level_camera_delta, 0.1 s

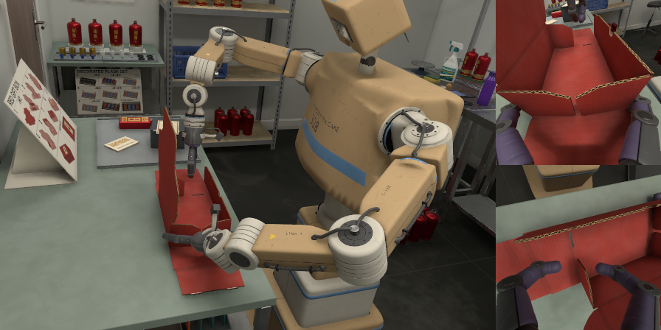R -106 618 1053, 2 96 -28, 4 -28 -96, 48, tips 0 -32 130, 0 32 131. L -56 661 835, -29 50 82, 96 10 28, 126, tips 0 81 141, 0 -88 136. Base. Camera 685, 5 47 88, 100 -10 0

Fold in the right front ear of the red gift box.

R514492511495515490501t500500500i500500500 L500500500500500500500t500485506i500518508 B500500500
